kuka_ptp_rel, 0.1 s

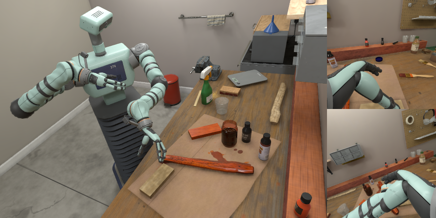R joints 79 61 -38 114 -114 62 -101, 470 -25 395, -9 88 -47, 100 7 -6, 81, tips 13 -10 103, 18 89 104, 3 90 105. L joints 77 10 -42 55 37 -76 128, 710 -36 164, 43 -53 -73, -78 -63 0, 81, tips 12 9 104, 18 -87 105, 3 -87 105. Torso joints 291. Camera 1293 -166 783, -77 29 -57, 45 88 -15

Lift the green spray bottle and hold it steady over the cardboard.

R: PTP_REL {A1 -0.05, A2 -0.01, A3 -0.01, A4 0.01, A5 -0.03, A6 -0.03, A7 0.01}
L: PTP_REL {A1 0.51, A2 0.88, A3 -1.74, A4 0.74, A5 1.87, A6 -0.64, A7 -2.89}
